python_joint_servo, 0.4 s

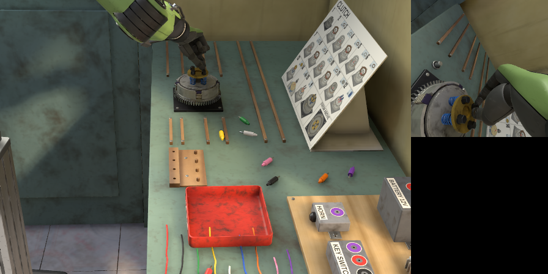R joints -19 47 93 -42 24, 390 -528 107, -1 -52 -85, 100 -8 4, 0, tips 16 36 124, 17 57 124, 7 45 63, -10 43 56. Torso joints 917. Base. Camera -1140 -619 814, 85 4 -53, 7 -100 3
arm.servo_j([-0.335, 0.823, 1.616, -0.731, 0.413])
arm.gripper.move(0.000)
arm.move_thumb(0.016, 0.036, 0.124)
arm.move_index(0.017, 0.057, 0.124)
arm.move_middle(0.007, 0.045, 0.063)
arm.move_ring(-0.010, 0.043, 0.056)
torso.move(0.917)
base.move(0.000, 0.000, 0.000)

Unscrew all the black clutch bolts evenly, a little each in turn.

arm.servo_j([-0.475, 0.915, 1.533, -0.236, 0.208])
arm.move_thumb(0.017, 0.053, 0.118)
arm.move_index(0.019, 0.043, 0.119)
arm.move_middle(0.007, 0.044, 0.063)
arm.move_ring(-0.010, 0.042, 0.056)
